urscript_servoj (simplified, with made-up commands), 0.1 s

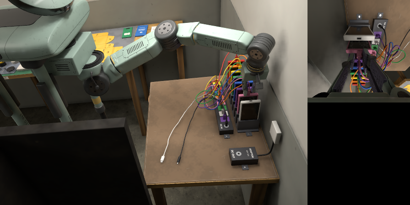R joints -25 112 103 58 79 102 53, 862 30 954, -3 29 -96, -99 -13 0, 21. Torso joints 618. Base. Camera 720 -829 1665, -22 72 -66, 97 17 -15
servoj([-0.4443, 1.9574, 1.7905, 1.0149, 1.3721, 1.7768, 0.9332])
rq_move(210)
set_torso([0.618])
set_base([0.000, 0.000, 0.0000])

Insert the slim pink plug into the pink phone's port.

servoj([-0.4372, 1.9600, 1.7921, 1.0040, 1.3732, 1.7832, 0.9400])
rq_move(198)
